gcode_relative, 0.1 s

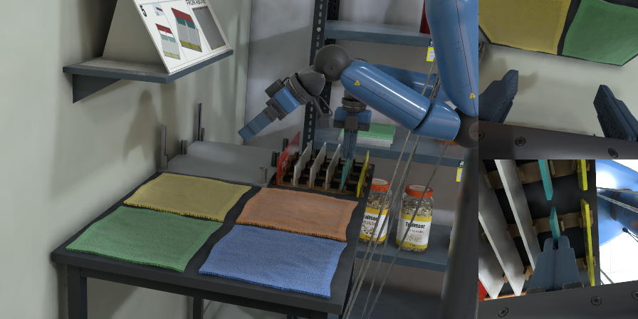R 224 -143 907, 0 0 -100, -100 -1 0, 4. L 403 250 1047, 71 0 -71, 0 100 1, 94. Base. Camera 83 1574 1395, 24 -92 -30, -96 -27 6

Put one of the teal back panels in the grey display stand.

T1 G91 G1 X4.2 Y-1.9 Z15.3 A0.4 B-1.1 C0.0 S5.4
